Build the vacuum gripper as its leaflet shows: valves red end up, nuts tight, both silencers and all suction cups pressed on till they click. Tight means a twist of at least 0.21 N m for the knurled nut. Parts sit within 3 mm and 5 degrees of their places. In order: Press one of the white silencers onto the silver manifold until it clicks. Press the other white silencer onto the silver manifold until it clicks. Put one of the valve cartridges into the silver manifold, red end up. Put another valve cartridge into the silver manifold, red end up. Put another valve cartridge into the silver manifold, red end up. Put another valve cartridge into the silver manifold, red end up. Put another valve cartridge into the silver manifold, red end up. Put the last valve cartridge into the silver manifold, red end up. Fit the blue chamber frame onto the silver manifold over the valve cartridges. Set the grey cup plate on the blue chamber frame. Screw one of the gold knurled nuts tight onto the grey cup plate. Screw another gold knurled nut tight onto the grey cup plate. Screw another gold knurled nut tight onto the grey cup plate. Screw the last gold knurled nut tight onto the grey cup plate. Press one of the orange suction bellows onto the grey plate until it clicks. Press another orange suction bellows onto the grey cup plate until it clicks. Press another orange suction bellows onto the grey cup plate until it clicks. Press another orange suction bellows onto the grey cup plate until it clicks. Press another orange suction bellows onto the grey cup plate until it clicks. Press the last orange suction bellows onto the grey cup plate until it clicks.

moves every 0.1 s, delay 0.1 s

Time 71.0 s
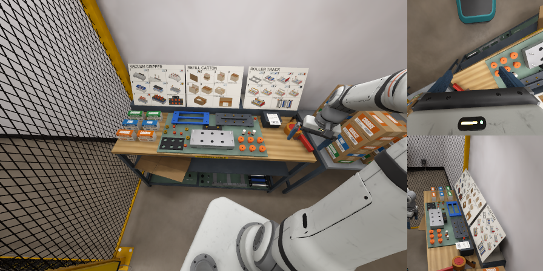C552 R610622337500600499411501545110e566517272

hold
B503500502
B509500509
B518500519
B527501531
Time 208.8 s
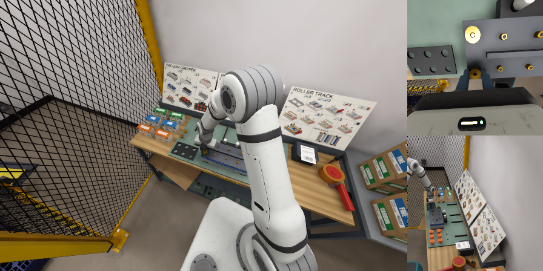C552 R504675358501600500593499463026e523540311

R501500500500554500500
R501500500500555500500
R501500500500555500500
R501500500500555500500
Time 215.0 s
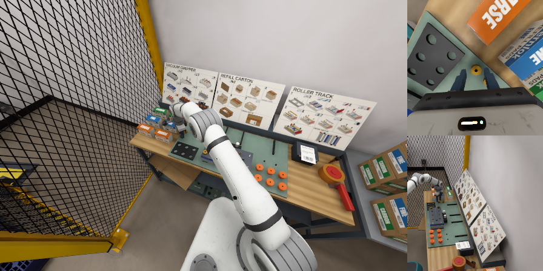C552 R462687401500600500455500589041e502585331

R501506501
R501512502
R501515502
R500512502
R500507501
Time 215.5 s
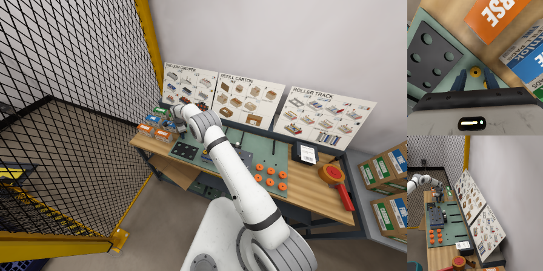C552 R462691402500600500455501589041e502588332

hold
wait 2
R500500500500500500460
hold
hold
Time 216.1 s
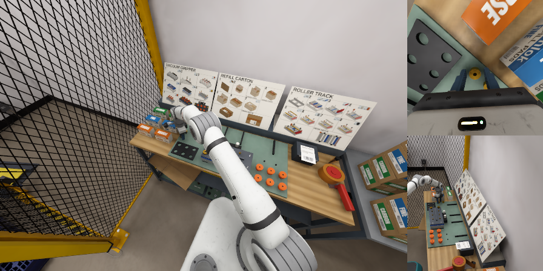C552 R462693402500600500455500590041e502589332

hold
hold
hold
R500494500500498500500
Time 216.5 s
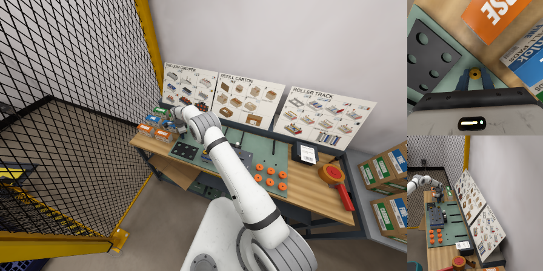C552 R462693402500600500455500590027e502589332

R500486500500496500500
R500473500500491500500
R500461500500486500500
R503457498500482500500
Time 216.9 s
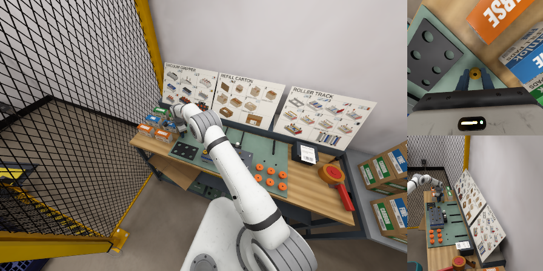C552 R462687402500600500450500587027e502586331

R508464496500480500500
R517473493500480500500
R525479490500480500500
R534482485500481500500
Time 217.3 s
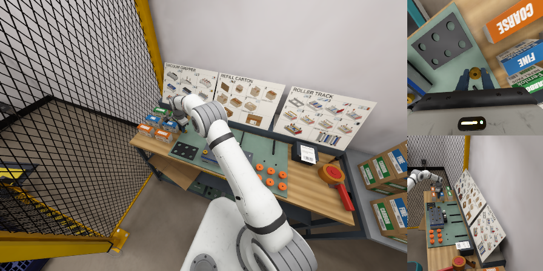C552 R466673401500600500429500570027e506574328

R542486481500481499500
R548491479500481499500
R551495478499482500500
R552497478499482500500
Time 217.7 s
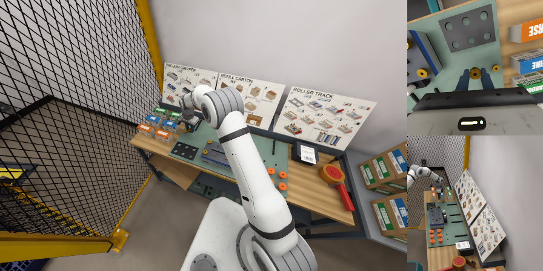C552 R482667394500600500412500548027e514558323

R551498478500482499500
R550499478500481499500
R550499478500480499500
R550499478500480500500
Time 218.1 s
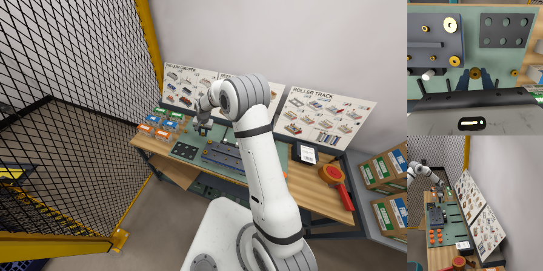C552 R503667384500600500403500523027e525547319

R550499478500480500500
R550499478499481500500
R550499479500481499500
R550499478500481499500
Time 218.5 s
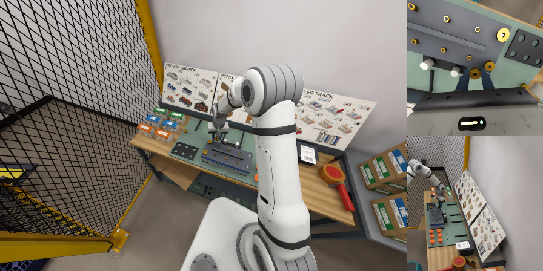C552 R523667375500600500400500495027e536540315

R550499478500481499500
R551499478500483500500
R553500477500485500500
R552500477500485499500
